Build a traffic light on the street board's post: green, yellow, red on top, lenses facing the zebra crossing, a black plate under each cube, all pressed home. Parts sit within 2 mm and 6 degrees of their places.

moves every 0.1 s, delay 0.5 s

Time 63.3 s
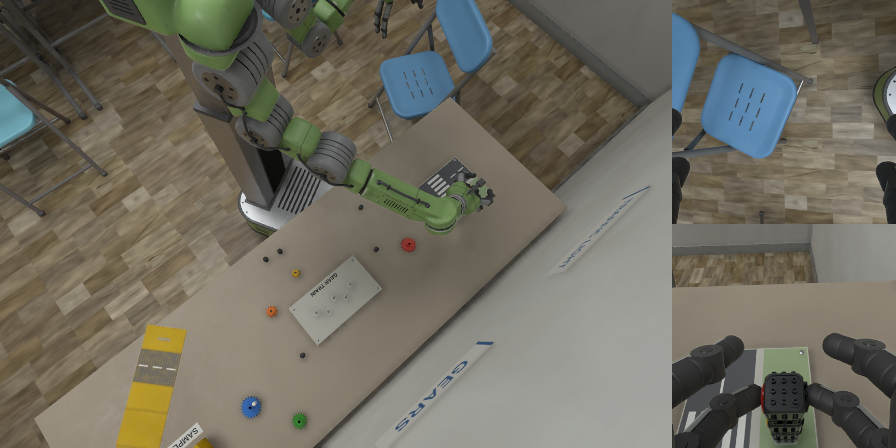C573 R605753357564555554564501423050t518467646i518533646m482521645r482478645e497696351 L552737498533594494422523442126t518574647i518426647m482426647r482574647e481710454

R499506500
R498506500
hold
hold
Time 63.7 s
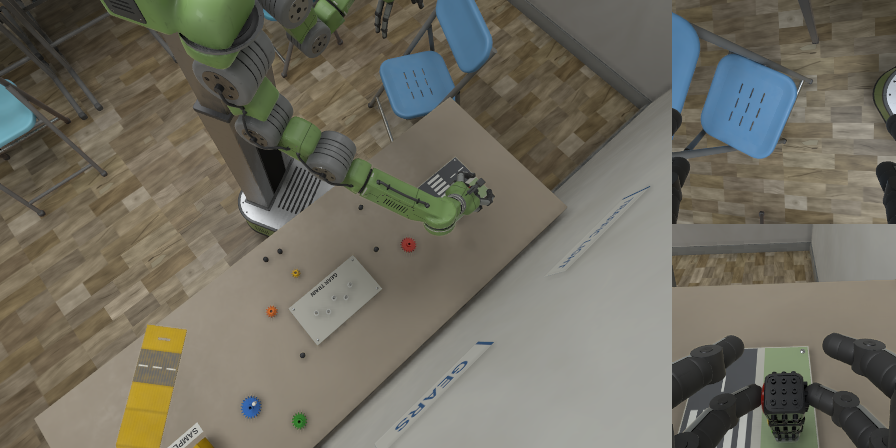C573 R605753357564555554564501423050t518467646i518533646m482521645r482478645e497695351 L552737498533594494422523442126t518574647i518426647m482426647r482574647e481709454

R498502501
R498499501
R498499501
hold
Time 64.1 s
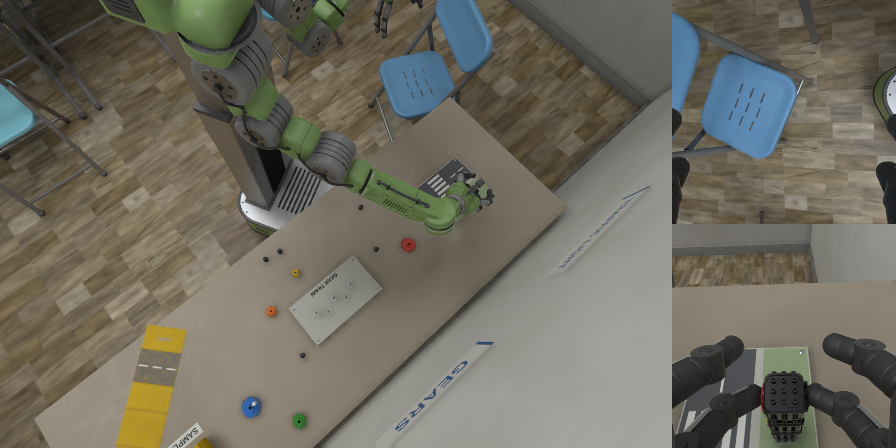C573 R605753357564554554564500423050t518467646i518533646m482521645r482478645e497695351 L552737498533594494422523442126t518574647i518426647m482426647r482574647e481709454

R498500501
R498501500
R499504500
R499506501
R498506501
